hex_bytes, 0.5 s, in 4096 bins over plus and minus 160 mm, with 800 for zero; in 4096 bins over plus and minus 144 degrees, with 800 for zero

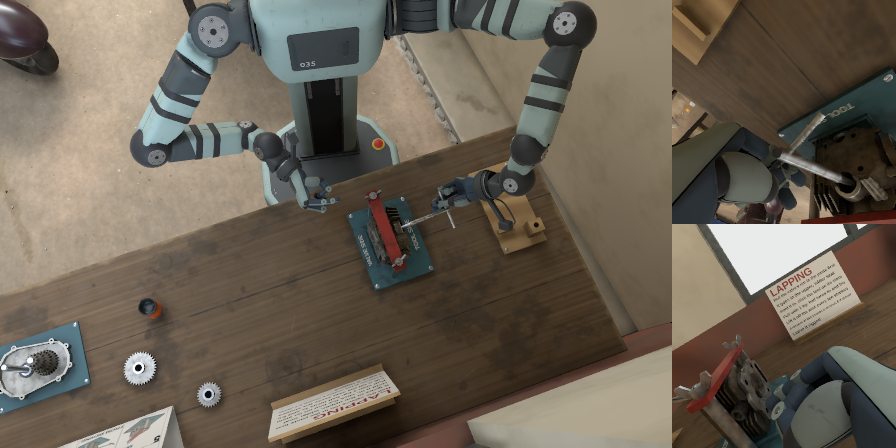R -28 1234 457, 97 17 -16, -16 1 -99, 0, tips 17 37 67, 15 40 104, 5 37 62, -8 34 55. L 190 1201 425, -91 28 -29, -8 -83 -55, 0, tips 12 -52 97, 18 -36 103, 4 -24 95, -9 -37 47. Base. Camera 1335, -2 95 31, 100 2 0

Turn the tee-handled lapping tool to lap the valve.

7FD80A808800800800FFF8008008008008008008008008008008008007E2884805802801601FFF800800800800800800800800800800800800800800800
